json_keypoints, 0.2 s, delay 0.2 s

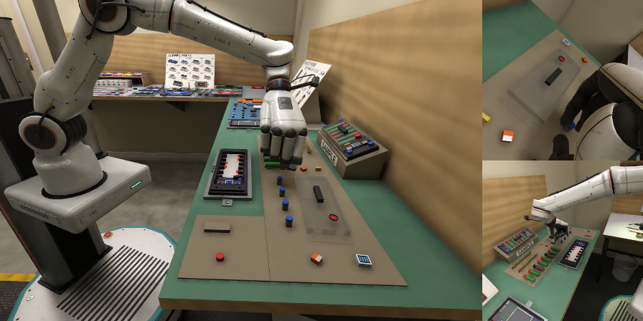R 672 185 858, -1 -1 -100, 44 -90 0, 4, tips 24 48 155, 25 86 157, 9 62 105, -14 57 94, -31 56 85. Base. Camera 749 -343 1143, -32 83 -46, 93 37 1
{"arm": {"points": [673.6, 186.5, 978.4, 666.7, 196.1, 858.4, 677.2, 174.3, 858.5], "thumb": [24.1, 48.3, 154.7], "index": [25.3, 85.9, 156.7], "middle": [9.2, 61.7, 105.1], "ring": [-13.9, 57.2, 93.9], "little": [-30.5, 55.9, 84.5]}, "base": [0.0, 0.0, 0.000]}

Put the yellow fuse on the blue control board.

{"arm": {"points": [740.4, 240.8, 975.3, 734.6, 251.0, 855.3, 746.4, 229.6, 855.4], "thumb": [24.2, 48.0, 154.8], "index": [25.2, 85.8, 156.6], "middle": [9.1, 62.1, 104.7], "ring": [-13.9, 56.8, 93.3], "little": [-30.3, 55.9, 84.6]}, "base": [0.0, 0.2, 0.000]}
